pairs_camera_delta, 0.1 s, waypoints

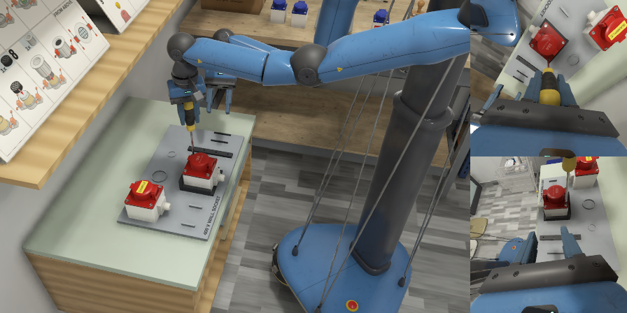R -53 -147 1394, -8 99 -10, -99 -7 8, 47. L -129 -108 1256, 1 72 70, -97 18 -18, 30. Base. Camera 1025, -1 -72 -69

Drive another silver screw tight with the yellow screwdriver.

R: position x=+0 y=+1 z=-1 rotation rx=-0.1 ry=-0.1 rz=-0.4 | L: position x=+0 y=-1 z=+0 rotation rx=-0.1 ry=-10.9 rz=-10.5 grip=-30 | base forward=+0 left=+0 turn_left=+0.0
